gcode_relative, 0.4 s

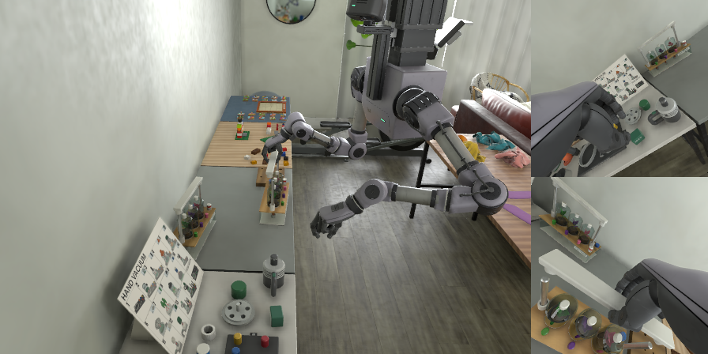R 416 -327 277, 0 0 -100, 95 -33 0, 26, tips 15 26 124, 22 67 125, 5 67 125, -12 42 56, -28 40 51. L 399 350 323, 16 -5 -99, -95 25 -17, 23, tips 15 -28 124, 22 -66 125, 5 -66 125, -11 -40 66, -27 -38 60. Base. Camera 821 1359 1092, -19 -87 -46, -98 21 1

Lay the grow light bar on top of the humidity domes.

T1 G91 G1 X-1.4 Y0.2 Z-1.7 A0.0 B0.1 C-0.3 S11.5
T2 G91 G1 X0.0 Y0.0 Z0.0 A0.0 B0.0 C0.0 S23.6
